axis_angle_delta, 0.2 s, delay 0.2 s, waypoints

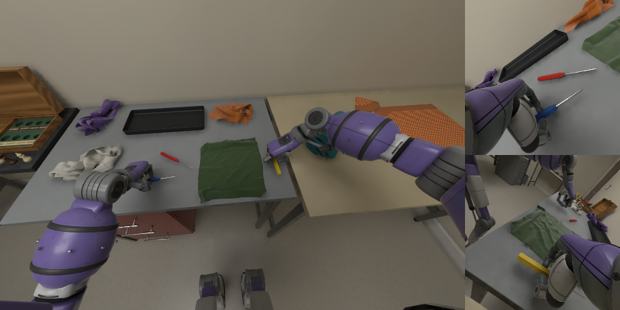R 455 -200 820, 0 0 -100, -6 100 0, 4, tips 18 33 106, 18 60 107, 6 44 65, -10 41 58. L 414 270 820, 0 0 -100, -100 -9 0, 4, tips 18 -33 106, 19 -60 107, 6 -43 65, -10 -41 58. Base. Head -5 55. Camera 142 -6 1342, 57 -5 -82, -9 -100 0

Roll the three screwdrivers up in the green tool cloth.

right position: 0.0 0.0 1.4; rotation: 0.35 0.91 0.22 0.1; gripper: 0.1; thumb: 0.1 0.1 -0.1; index: 0.1 -0.3 -0.2; middle: 0.0 0.0 0.0; ring: 0.0 0.0 0.0
left position: 0.0 0.0 1.4; rotation: 0.39 0.89 -0.22 0.2; gripper: 0.1; thumb: 0.0 -0.2 -0.2; index: 0.0 0.3 -0.1; middle: 0.0 0.0 0.0; ring: 0.0 0.0 0.1
base: 0.0 0.1 0.0
